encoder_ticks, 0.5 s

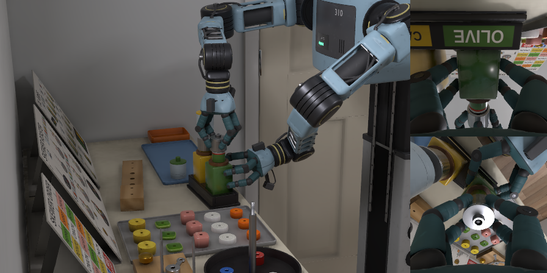R joints 85 11 -96 84 86 -82 -60, 456 22 985, 0 0 -100, -69 72 0, 16, tips 20 -15 130, 19 17 130, -19 17 130, -19 -17 130. L joints 62 7 -132 97 -16 -103 40, 439 22 894, 98 1 -22, -1 100 0, 49, tips 18 32 130, 19 -33 131, -19 -33 131, -19 33 131. Torso joints 788. Base. Camera 1055 1568 1521, -33 -90 -30, -94 35 -2
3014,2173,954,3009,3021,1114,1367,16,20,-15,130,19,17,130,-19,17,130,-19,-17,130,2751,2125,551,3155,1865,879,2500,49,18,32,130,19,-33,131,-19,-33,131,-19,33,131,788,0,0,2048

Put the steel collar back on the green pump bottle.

3015,2179,952,3017,3018,1111,1370,0,17,8,118,25,-22,103,-14,-25,99,-14,25,99,2750,2124,552,3154,1866,878,2499,34,18,3,120,19,11,111,-19,11,111,-19,-11,111,788,0,0,2048
